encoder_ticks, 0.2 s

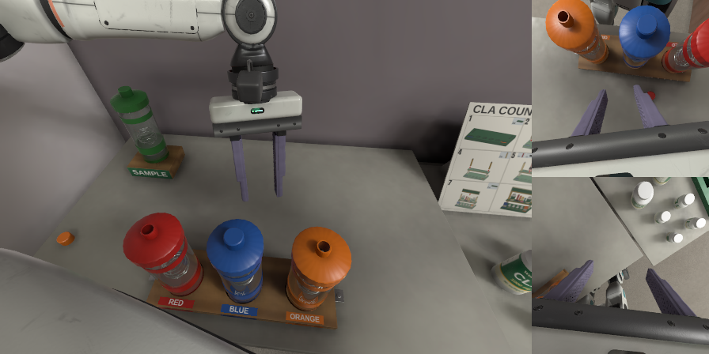R joints 114 67 -85 114 111 -110 82, 368 -309 276, 1 1 -100, -50 -86 -1, 100. L joints 112 39 -105 104 122 -84 -89, 380 126 188, -24 -14 -96, -50 87 0, 50. Torso joints 391. Base. Head 21 48. Camera 144 27 509, 63 24 -74, 36 -93 0
3343,2805,1082,3346,3306,799,2980,100,3321,2490,856,3236,3441,1087,1039,50,391,0,0,2048,2285,2594

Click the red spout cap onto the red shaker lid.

3343,2805,1082,3346,3306,799,2980,100,3299,2593,822,3288,3388,1092,982,50,391,0,0,2048,2284,2594
